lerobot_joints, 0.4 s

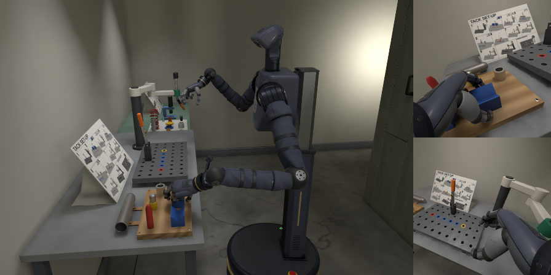R joints 22 49 8 123 75 -84 30, 479 -264 1086, 5 48 -87, 98 15 14, 62, tips 15 8 124, 24 85 125, 6 85 125, -10 40 66, -21 39 60. L joints -19 35 26 107 68 -49 -5, 458 412 851, 29 -38 -88, -96 -14 -26, 61, tips 15 -9 125, 23 -85 125, 6 -85 125, -10 -40 66, -22 -39 59. Torso joints 709. Base. Camera 247 1463 1495, 8 -94 -34, -100 -7 -3
{"right_j1.pos": 21.5, "right_j2.pos": 49.2, "right_j3.pos": 8.1, "right_j4.pos": 122.7, "right_j5.pos": 74.9, "right_j6.pos": -84.0, "right_j7.pos": 30.0, "right_grip.pos": 64, "right_thumb_x.pos": 15.1, "right_thumb_y.pos": 8.4, "right_thumb_z.pos": 124.5, "right_index_x.pos": 23.7, "right_index_y.pos": 85.0, "right_index_z.pos": 125.3, "right_middle_x.pos": 6.0, "right_middle_y.pos": 84.9, "right_middle_z.pos": 125.3, "right_ring_x.pos": -9.9, "right_ring_y.pos": 40.2, "right_ring_z.pos": 66.1, "right_little_x.pos": -21.5, "right_little_y.pos": 38.8, "right_little_z.pos": 59.7, "left_j1.pos": -19.3, "left_j2.pos": 34.9, "left_j3.pos": 25.5, "left_j4.pos": 107.4, "left_j5.pos": 67.6, "left_j6.pos": -48.9, "left_j7.pos": -4.7, "left_grip.pos": 64, "left_thumb_x.pos": 14.8, "left_thumb_y.pos": -8.6, "left_thumb_z.pos": 124.6, "left_index_x.pos": 23.3, "left_index_y.pos": -84.9, "left_index_z.pos": 125.5, "left_middle_x.pos": 6.2, "left_middle_y.pos": -84.6, "left_middle_z.pos": 125.0, "left_ring_x.pos": -9.8, "left_ring_y.pos": -40.1, "left_ring_z.pos": 66.1, "left_little_x.pos": -21.7, "left_little_y.pos": -39.4, "left_little_z.pos": 59.4, "t1.pos": 709.1, "forward.pos": 0.0, "left.pos": 0.0, "turn_left.pos": 0.0}

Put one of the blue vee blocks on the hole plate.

{"right_j1.pos": 21.5, "right_j2.pos": 49.2, "right_j3.pos": 8.1, "right_j4.pos": 122.8, "right_j5.pos": 74.9, "right_j6.pos": -84.0, "right_j7.pos": 30.0, "right_grip.pos": 65, "right_thumb_x.pos": 15.3, "right_thumb_y.pos": 7.8, "right_thumb_z.pos": 124.5, "right_index_x.pos": 23.6, "right_index_y.pos": 85.2, "right_index_z.pos": 125.3, "right_middle_x.pos": 6.0, "right_middle_y.pos": 85.1, "right_middle_z.pos": 125.3, "right_ring_x.pos": -10.0, "right_ring_y.pos": 40.1, "right_ring_z.pos": 66.9, "right_little_x.pos": -21.0, "right_little_y.pos": 38.8, "right_little_z.pos": 59.0, "left_j1.pos": -19.3, "left_j2.pos": 34.9, "left_j3.pos": 25.6, "left_j4.pos": 107.4, "left_j5.pos": 67.6, "left_j6.pos": -48.9, "left_j7.pos": -4.7, "left_grip.pos": 34, "left_thumb_x.pos": 16.9, "left_thumb_y.pos": -37.9, "left_thumb_z.pos": 119.9, "left_index_x.pos": 22.6, "left_index_y.pos": -66.8, "left_index_z.pos": 123.9, "left_middle_x.pos": 6.2, "left_middle_y.pos": -65.4, "left_middle_z.pos": 121.9, "left_ring_x.pos": -9.8, "left_ring_y.pos": -40.1, "left_ring_z.pos": 63.1, "left_little_x.pos": -20.7, "left_little_y.pos": -39.4, "left_little_z.pos": 57.4, "t1.pos": 709.1, "forward.pos": 0.2, "left.pos": 0.0, "turn_left.pos": 0.0}
